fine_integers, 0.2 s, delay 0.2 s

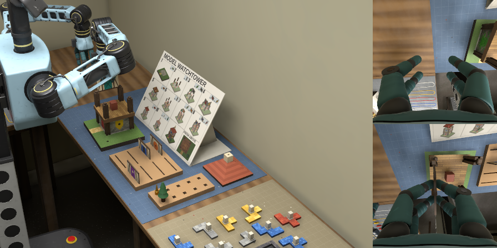R 365 136 204, 0 -3 -100, 4 -100 3, 0, tips 19 -7 130, 19 6 131, -19 7 131, -19 -6 131. L 329 319 190, 0 0 -100, 5 -100 0, 50, tips 19 33 131, 19 -33 131, -19 -33 131, -19 33 131. Base. Camera -178 -1845 1305, 34 77 -54, 91 -41 0
36483,13564,20365,31115,579,-27,0,1858,-650,12989,1857,634,13075,-1857,662,13102,-1857,-620,13089,32933,31950,18971,31388,758,-33,4984,1858,3308,13100,1857,-3296,13124,-1857,-3309,13104,-1857,3302,13093,0,0,0

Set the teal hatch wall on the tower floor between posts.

36492,13587,19264,31125,581,-21,0,1858,2067,11086,1857,-3442,9289,-1857,-3494,9181,-1857,3497,9268,32932,31937,18975,31402,757,-29,4999,1858,3327,13168,1857,-3254,13139,-1857,-3244,13114,-1857,3246,13138,-3,-14,2
